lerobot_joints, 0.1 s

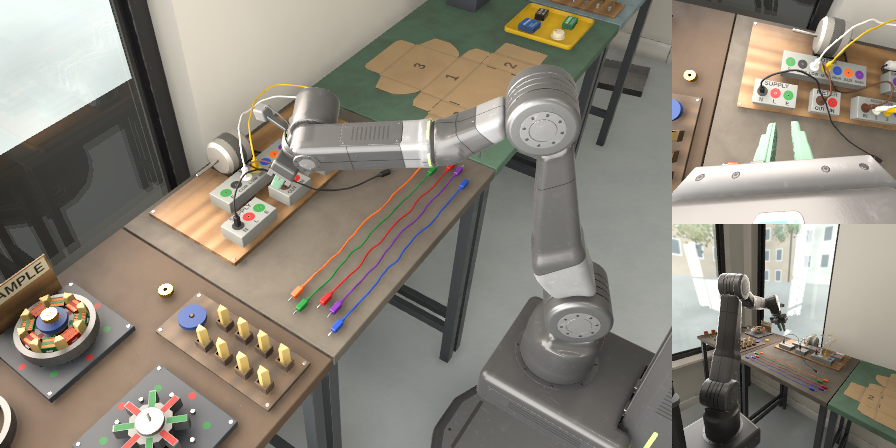R joints -26 26 74 -17 57 18, 635 154 1010, 48 -3 -88, 21 -97 15, 19. Torso joints 305. Base. Camera -49 845 1839, 44 -55 -71, -80 -60 -3
{"j1.pos": -26.2, "j2.pos": 25.6, "j3.pos": 73.6, "j4.pos": -16.7, "j5.pos": 56.9, "j6.pos": 18.0, "grip.pos": 17, "t1.pos": 304.7, "forward.pos": 0.0, "left.pos": 0.0, "turn_left.pos": 0.0}

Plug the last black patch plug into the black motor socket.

{"j1.pos": -22.2, "j2.pos": 26.8, "j3.pos": 70.1, "j4.pos": -13.0, "j5.pos": 65.2, "j6.pos": 5.7, "grip.pos": 17, "t1.pos": 304.7, "forward.pos": 0.0, "left.pos": 0.0, "turn_left.pos": 0.0}
